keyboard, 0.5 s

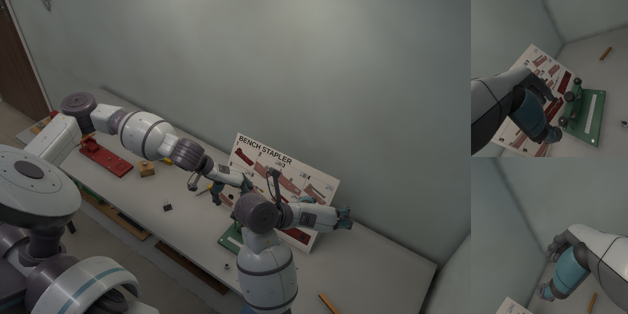R 265 841 652, 47 58 66, 85 -8 -52, 65, tips 22 10 153, 34 93 155, 9 97 155. L 4 1048 846, 9 100 2, -98 9 -15, 64, tips 22 -10 153, 34 -93 155, 9 -97 155. Base. Camera 1250, 1 71 71, 100 -1 0

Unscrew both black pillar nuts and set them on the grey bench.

R> a55 f73 w30 k16 q7 j3 x23 thumb 0 10 -1 index 0 -3 -1 middle 0 -6 -1 L> d15 f44 w9 k1 e4 j4 x29 thumb 0 -16 -1 index -1 7 -1 middle 0 9 -1
